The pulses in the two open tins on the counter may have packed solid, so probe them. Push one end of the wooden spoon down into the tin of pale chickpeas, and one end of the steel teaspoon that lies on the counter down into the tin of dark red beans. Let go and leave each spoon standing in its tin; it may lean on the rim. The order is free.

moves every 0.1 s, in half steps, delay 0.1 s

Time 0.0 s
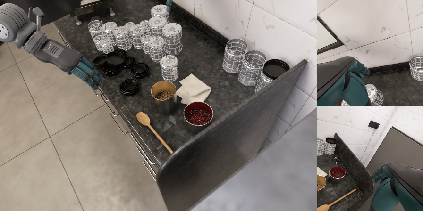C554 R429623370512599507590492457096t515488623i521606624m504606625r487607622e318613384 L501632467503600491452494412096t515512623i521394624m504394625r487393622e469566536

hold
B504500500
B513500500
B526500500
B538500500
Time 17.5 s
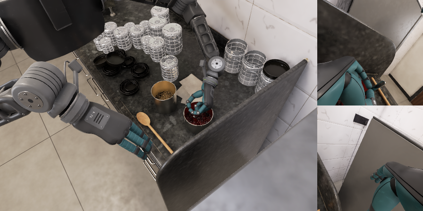C554 R466623316512599507590492457096t515488623i521606624m504606625r487607622e355613330 L506704384417544467463500593000t518465607i519448608m507455565r490458558e510654503

hold
hold
hold
hold
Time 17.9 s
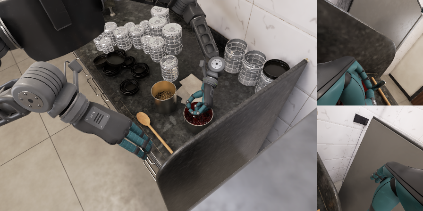C554 R466623317512599507590492457096t515488623i521606624m504606625r487607622e355613330 L506704384417544467463500593000t518465607i519448608m507455565r490458558e510654503

hold
hold
hold
hold
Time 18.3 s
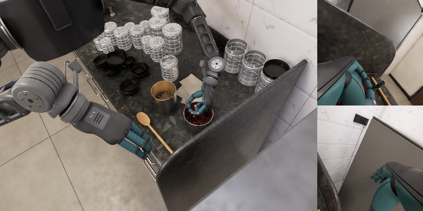C554 R466623317512599507590492457096t515488623i521606624m504606625r487607622e355613330 L506704384417544467463500593000t518465607i519448608m507455565r490458558e510654503

hold
hold
hold
hold
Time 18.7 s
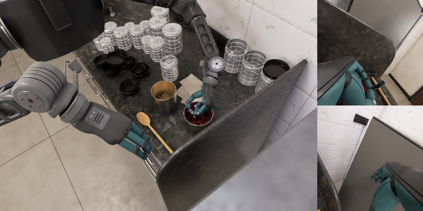C554 R466623317512599507590492457096t515488623i521606624m504606625r487607622e355613330 L506704384417544467463500593000t518465607i519448608m507455565r490458558e510654503

hold
hold
hold
hold
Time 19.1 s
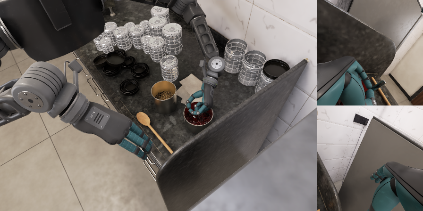C554 R466623317512599507590492457096t515488623i521606624m504606625r487607622e355613330 L506704384417544467463500593000t518465607i519448608m507455565r490458558e510654503

hold
hold
hold
hold
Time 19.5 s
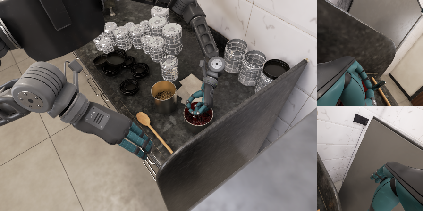C554 R466623317512599507590492457096t515488623i521606624m504606625r487607622e355613330 L506704384417544467463500593000t518465607i519448608m507455565r490458558e510654503

hold
hold
hold
hold
